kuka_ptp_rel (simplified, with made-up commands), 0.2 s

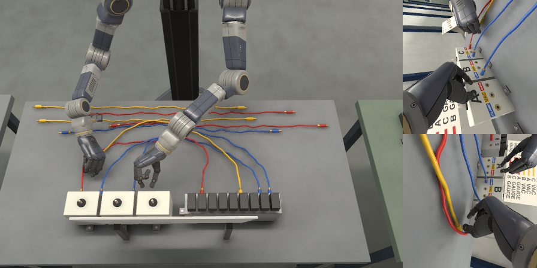R joints 65 28 -60 85 48 -44 -87, 598 -324 24, 64 -37 -68, 53 85 4, 7, tips 15 31 125, 15 63 125, 6 44 74, -10 40 66, -21 39 59. L joints -3 53 -41 58 44 -44 -72, 679 -95 114, 73 -3 -68, 0 100 -4, 7, tips 15 -31 124, 15 -63 126, 6 -44 74, -9 -40 66, -21 -39 59. Torso joints 608. Base. Camera 1076 81 1202, -47 1 -88, 1 100 0

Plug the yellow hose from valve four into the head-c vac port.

R: PTP_REL {A1 2.74, A2 -0.32, A3 0.15, A4 0.24, A5 2.58, A6 -1.33, A7 -3.45}
R: GRIP(7.3)
R: SET_thumb({thumb_x 0.5, thumb_y -1.2, thumb_z -1.0})
L: PTP_REL {A1 -0.02, A2 0.03, A3 0.01, A4 -0.09, A5 0.06, A6 0.03, A7 -0.06}
L: GRIP(7.0)
